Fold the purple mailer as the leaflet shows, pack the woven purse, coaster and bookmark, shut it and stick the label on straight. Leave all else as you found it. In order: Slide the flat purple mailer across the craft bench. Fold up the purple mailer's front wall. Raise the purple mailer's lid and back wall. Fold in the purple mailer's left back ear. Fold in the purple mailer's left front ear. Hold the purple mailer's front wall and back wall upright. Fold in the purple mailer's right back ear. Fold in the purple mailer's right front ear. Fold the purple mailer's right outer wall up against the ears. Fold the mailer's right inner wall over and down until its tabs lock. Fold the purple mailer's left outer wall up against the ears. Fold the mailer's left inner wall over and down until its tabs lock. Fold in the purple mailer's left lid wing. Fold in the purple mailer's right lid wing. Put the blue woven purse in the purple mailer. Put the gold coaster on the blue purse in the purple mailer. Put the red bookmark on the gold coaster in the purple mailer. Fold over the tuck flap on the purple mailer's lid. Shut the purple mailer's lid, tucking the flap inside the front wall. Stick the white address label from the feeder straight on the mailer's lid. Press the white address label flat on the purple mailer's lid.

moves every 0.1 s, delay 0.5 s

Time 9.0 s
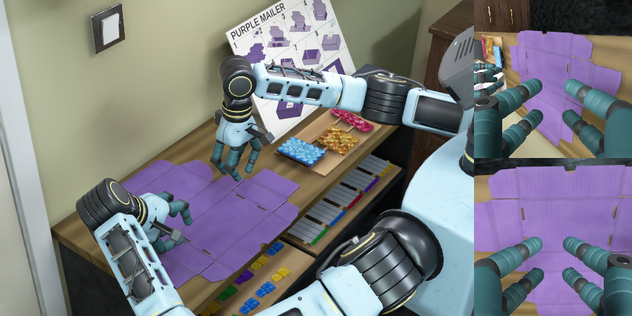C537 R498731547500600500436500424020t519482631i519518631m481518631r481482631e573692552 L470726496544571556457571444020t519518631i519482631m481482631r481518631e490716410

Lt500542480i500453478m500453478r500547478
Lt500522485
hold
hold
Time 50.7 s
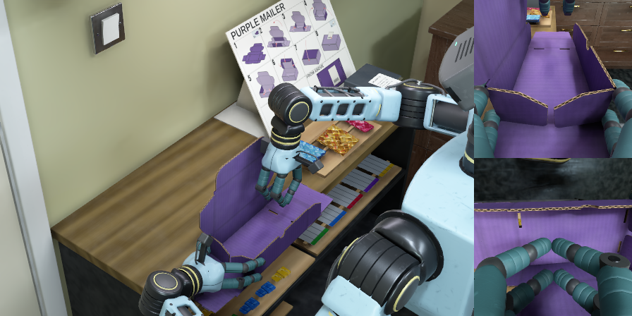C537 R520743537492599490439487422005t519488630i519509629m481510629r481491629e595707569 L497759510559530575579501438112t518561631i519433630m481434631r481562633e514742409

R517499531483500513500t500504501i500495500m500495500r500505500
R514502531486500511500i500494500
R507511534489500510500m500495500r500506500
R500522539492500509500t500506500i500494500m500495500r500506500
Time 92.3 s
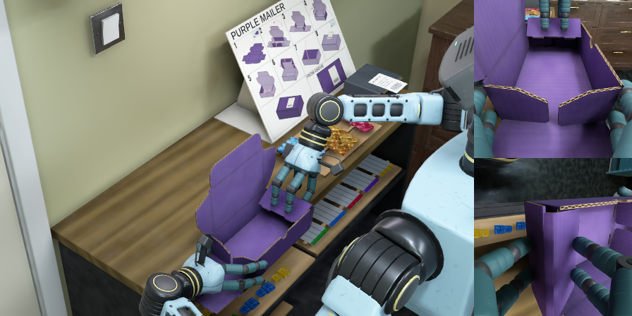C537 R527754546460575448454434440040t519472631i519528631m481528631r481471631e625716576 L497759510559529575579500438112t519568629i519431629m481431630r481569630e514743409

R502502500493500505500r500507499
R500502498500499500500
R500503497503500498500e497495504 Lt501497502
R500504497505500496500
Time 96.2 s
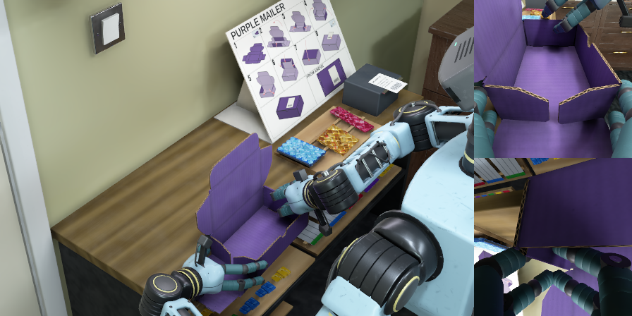C537 R526751547465564569416511447004t518487630i519507627m481505626r481494627e596717566 L497759510559529575579500438112t518569630i519431630m481431630r481569630e515743409

Lt500498500
Li500504502
hold
hold
Li500504502
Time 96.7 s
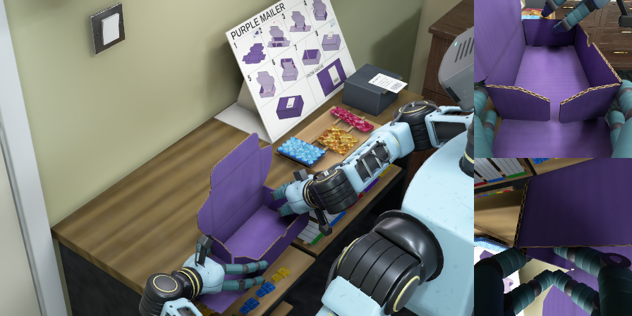C537 R526751547466564569416512447004t518487630i519507627m481505626r481494627e596717566 L497759510559529575579500438112t519569629i519432630m481431630r481569630e514743409

Lt500499501
R501500500t500513494i500486493m500487493r500514493
R501502500t500511495i500489495m500490495r500511495
R501503500t500510496i500491496m500492496r500509496
R501505500t500509497i500493498m500493497r500508497 Li500503501
R501507500t500508497i500494498m500494497r500507497
R501507500i500495499m500495498r500506498
R501508500t501508497i500496499m500495498
R501509500m500496498r500505498
R501510500t501507497i500496499
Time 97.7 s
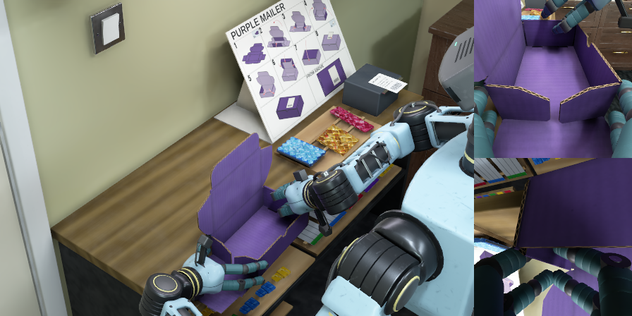C537 R526751547466564569416512447004t518486630i519507627m481505627r481494627e597717566 L497759510559529575579500438112t519569630i519432630m481431630r481569630e514743409

Ri500497499m500497499 Lt500499500
R501509500i500495498r500505498 Li500503501
hold
hold
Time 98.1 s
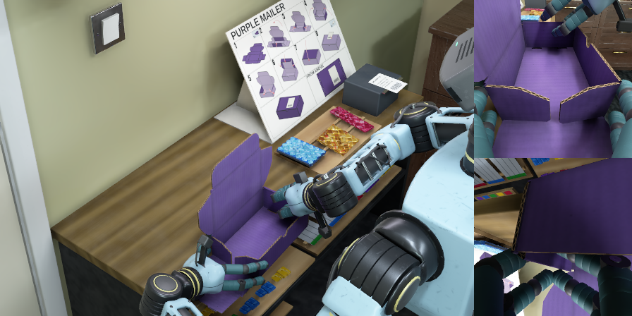C537 R526753547465563569416511448005t518486630i519507628m481506627r481494628e597718565 L498759510559529575579500438112t519569630i519432630m481431630r481569630e514743410

hold
R502509500
R502510500
R502511500
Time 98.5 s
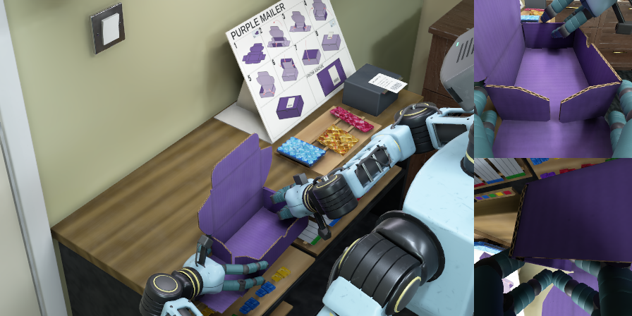C537 R526753547465563570415511448006t518485630i519507627m481505626r481493628e597718565 L498759510559529575579500438112t519569629i519431630m481431630r481569630e514743410

Li500502501
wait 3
R503508500t500504499i500498500m500499501r500503499 Lt500498501
R503504500t500501500i500501500m500501500r500501500
R503500500t500498500i500502500m500502500r500498500
R502497500498499498500t500499500i500501500m500501500r500500499
R501494501494496495500t500498500i500502500m500503501r500498500
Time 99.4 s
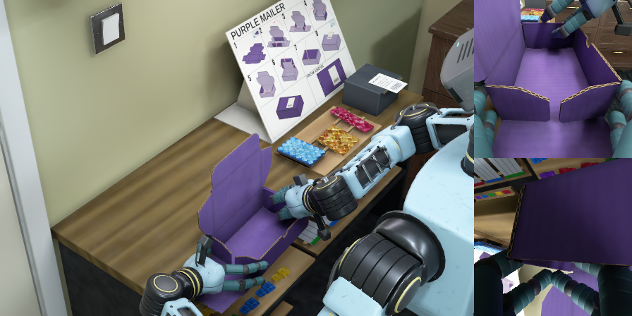C537 R526753547465562570415511448005t518485630i519506627m481505626r481493628e597718565 L498759509559529575579500438112t519569629i519431630m481431630r481569630e514743410

R500493501488492492500t500496500i500504500m500506501r500496500
R498494502481488487500t500486500i500517503m500517504r500484502
R498495502476486483500t500493500i500512503m500513504r500488501 Li500502501
R498497502474486480500t500494500i500514503m500516504r500486501
R498498502474487479500i500508502r500492501
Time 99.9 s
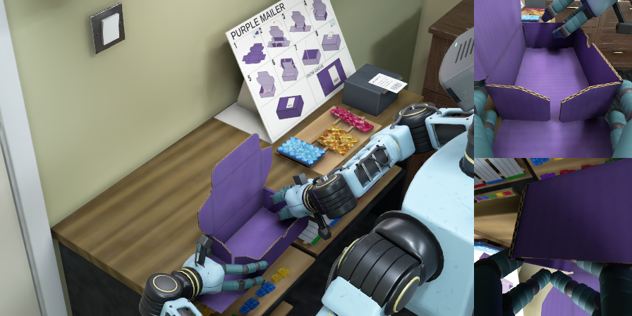C537 R526753547465564569416511447009t518483630i519508627m481505625r481491629e597718566 L497759510559529575579500438112t519569629i519432630m481431630r481569630e514743410

R498501501474488477500i500506501m500508501r500494501
R498503500474489477500i500504501m500505501
R499504500477491478500
R500504500481493482500e486490496
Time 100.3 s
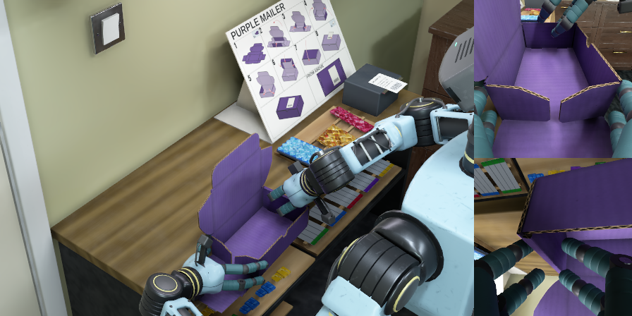C537 R525752547470582548426511434031t518473631i519520630m481518629r481479630e601715569 L497759510559529575579500438112t519569629i519431630m481431630r481569630e514743410

R501502500488496489500e490490498 Lt500499501
hold
hold
Li500502500
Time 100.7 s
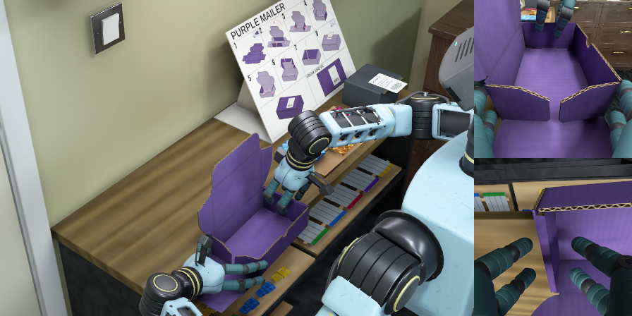C537 R525753547490598517438507422038t518472631i519527631m481527631r481473631e598714569 L497759510559529575579500438112t519569629i519431630m481431630r481569630e514743409

R501500500
hold
R500507499t500501500i500497499m500497499r500503499
R499519499499500501500t500505499i500490498m500491498r500509498 Li500501501
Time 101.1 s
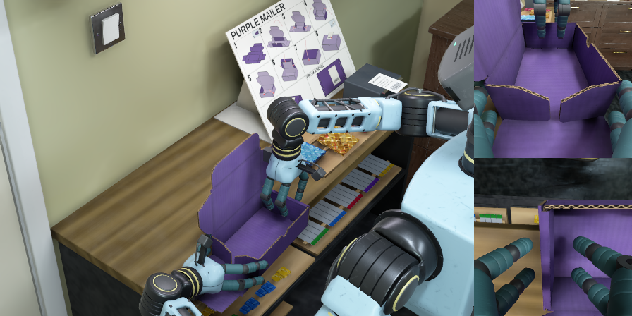C537 R525753547502600503443503418039t518472631i519528631m481528631r481472631e596711568 L497759510559529575579500438112t519569630i519431630m481431630r481569630e514742410

R499527498t500501500i500497499m500497499r500503499 Lt500510493i500489494m500490493r500510493
R500527499499500501500t500506499i500490498m500491498r500509498 Lt500520487i500479487m500483489r500518489
R501521499t500501500i500498500m500499500r500501500 Lt500519487i500480487
R501512500t500506499i500491498m500492498r500508498 Lt500510493i500489492r500511493
Rt500499501i500505502m500504502r500496502 L499499496t500501499i500497498m500495497
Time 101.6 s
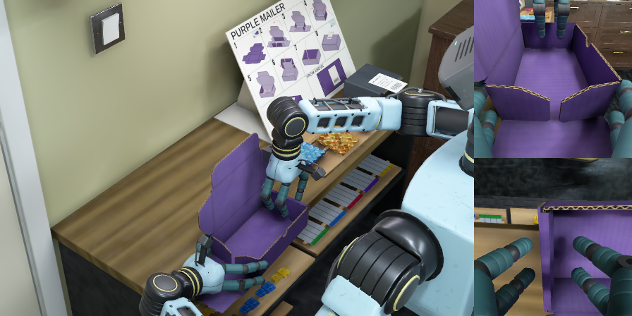C537 R525755547502600503443503418038t518473631i519527631m481527631r481473631e596712568 L497759510559529575579500438112t519569630i519432629m481431630r481569630e514742410

Ri500507502m500506502r500496502 L494498491
Rt500497501i500509503m500507503r500495502 L487494482
Ri500509503m500508503r500498501 L481487472500499500500
Ri500510503m500509503 L481478469499498501500t500488508i500512508m500512507r500489506
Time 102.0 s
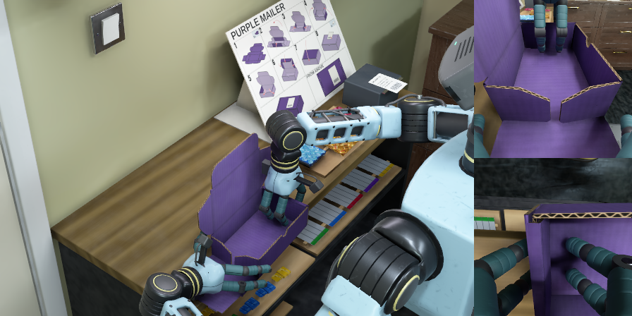C537 R524763546501600501443502418025t518477630i519519629m481520629r481479630e597715567 L497759510559529575579500438112t519587618i519414619m481417621r481584621e514742410

Ri500511503m500509503 L485468473499496502500
Ri500511503m500510503 L491467480500499506500t500489507r500489507
Ri500512503 L494475485501506511500t500490506i500509505m500511507r500489507
Ri500513503m500511503 L495484487502516517500t500486506i500515506m500512507r500488507
